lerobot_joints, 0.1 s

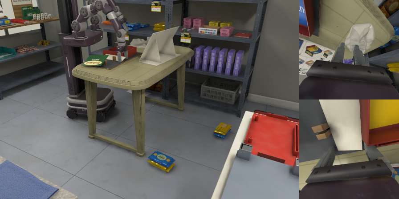R joints 12 39 18 93 7 31 -2, 477 -261 746, 2 6 -100, 27 96 7, 89. L joints 6 -7 14 140 3 5 -4, 375 222 906, 47 5 -88, -9 100 0, 30. Torso joints 577. Base. Camera 1124 -2221 1370, -18 88 -45, 98 21 1
{"right_j1.pos": 11.8, "right_j2.pos": 38.8, "right_j3.pos": 17.6, "right_j4.pos": 92.6, "right_j5.pos": 7.5, "right_j6.pos": 30.6, "right_j7.pos": -2.4, "right_grip.pos": 95, "left_j1.pos": 6.3, "left_j2.pos": -6.8, "left_j3.pos": 13.7, "left_j4.pos": 140.1, "left_j5.pos": 3.0, "left_j6.pos": 4.7, "left_j7.pos": -4.0, "left_grip.pos": 32, "t1.pos": 577.0, "forward.pos": 0.0, "left.pos": 0.0, "turn_left.pos": 0.0}

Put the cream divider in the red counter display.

{"right_j1.pos": 12.1, "right_j2.pos": 39.0, "right_j3.pos": 17.7, "right_j4.pos": 92.4, "right_j5.pos": 8.7, "right_j6.pos": 30.5, "right_j7.pos": -3.8, "right_grip.pos": 93, "left_j1.pos": 6.2, "left_j2.pos": -6.7, "left_j3.pos": 13.6, "left_j4.pos": 140.1, "left_j5.pos": 2.9, "left_j6.pos": 4.8, "left_j7.pos": -3.9, "left_grip.pos": 32, "t1.pos": 576.7, "forward.pos": 0.0, "left.pos": 0.0, "turn_left.pos": 0.0}
